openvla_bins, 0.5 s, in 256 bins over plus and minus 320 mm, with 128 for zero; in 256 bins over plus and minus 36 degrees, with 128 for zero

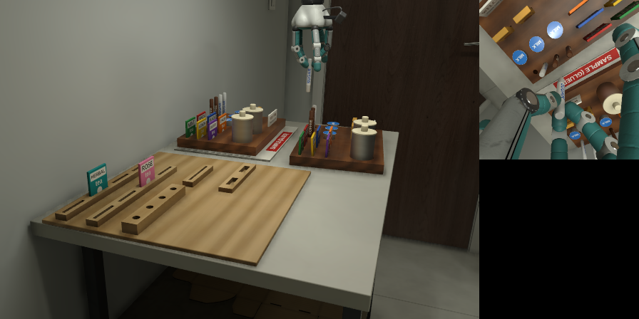R 192 -263 1224, 2 94 33, -96 -7 26, 8, tips 0 -10 146, 89 -29 145, 7 10 146, -7 11 147, -89 -29 145. Base. Camera 1174, 1 -95 -33

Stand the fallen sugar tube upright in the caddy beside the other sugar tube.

141 149 162 128 128 128 0 128 128 128 128 128 128 128 128 128 128 128 128 128 128 128 128 128 128
